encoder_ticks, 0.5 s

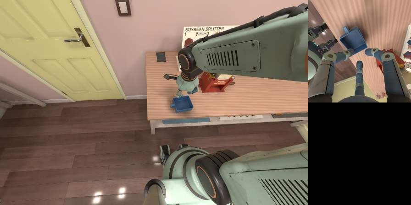R joints -14 -7 130 -18 45 75, 325 33 167, 13 -16 -98, 64 -74 21, 32, tips 0 -24 146, 21 12 147, -21 12 146. Torso joints 271. Base. Camera 36 207 620, 46 -2 -89, -5 -100 0
1886,1964,3532,1840,2562,2907,32,0,-24,146,21,12,147,-21,12,146,271,0,0,2048

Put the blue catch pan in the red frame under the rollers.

1787,2084,3543,1729,2560,3452,32,0,-23,146,21,12,147,-21,12,146,271,0,0,2048
